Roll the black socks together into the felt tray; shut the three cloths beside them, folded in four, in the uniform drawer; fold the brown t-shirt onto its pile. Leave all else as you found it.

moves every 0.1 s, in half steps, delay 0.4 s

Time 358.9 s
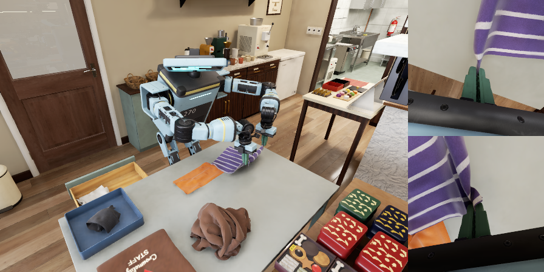C531 R556688497510599490571486431002e475629481 L591686541505600503422502562002e609626614

R447506540494496496500 L442506546500498496500
R447508540494496496500 L442506546500498494500
R449512540496496496500 L445510544500498494500
R453512537496498496500e484502493 L449514540498500494500
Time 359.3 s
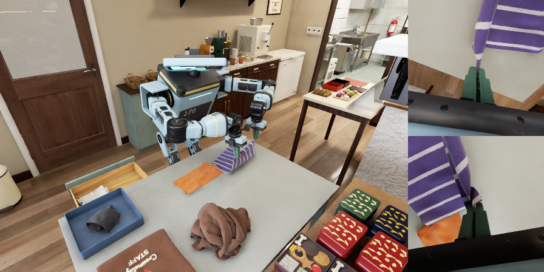C531 R546685505514598488572481433002e469628478 L581683550508600504421504561002e610624617

R457518533494498496500 L453522537499500492500
R462524529494496496500 L457528535499498490500
R464532527496496496500 L460534531497498490500e492518473
R466538526496496496500 L464542529497500490500e490522471
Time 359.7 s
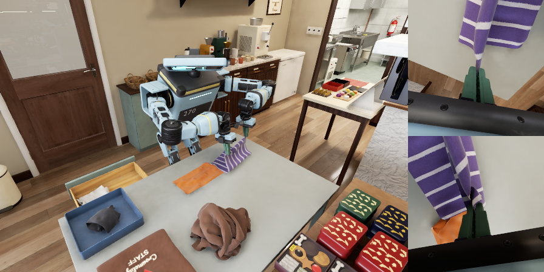C531 R535687514518597485573476436002e463630475 L568684560513599504420508560002e610626617

R472536522496498496500 L470538526499500492500
R479528516496498498500 L477530518498500494500
R489514509498498498500 L487516509
hold
